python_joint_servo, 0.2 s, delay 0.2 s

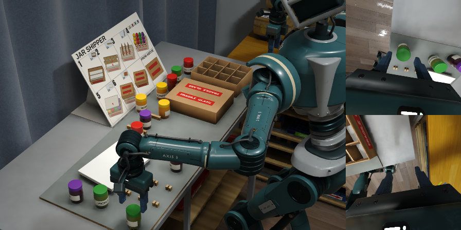R joints 121 66 -123 120 -81 80 35, 383 -290 125, 0 0 -100, 26 -96 0, 60. L joints 96 123 -93 87 87 -91 -110, 129 692 98, 1 0 -100, 96 27 1, 60. Torso joints 361. Base. Camera -685 1322 1120, 59 -57 -58, -70 -72 0
right.servo_j([2.114, 1.145, -2.145, 2.097, -1.421, 1.403, 0.609])
right.gripper.move(0.060)
left.servo_j([1.676, 2.153, -1.628, 1.523, 1.515, -1.592, -1.925])
left.gripper.move(0.060)
torso.move(0.361)
base.move(0.000, 0.000, 0.000)

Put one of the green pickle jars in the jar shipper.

left.servo_j([1.686, 2.153, -1.719, 1.520, 1.514, -1.508, -1.921])
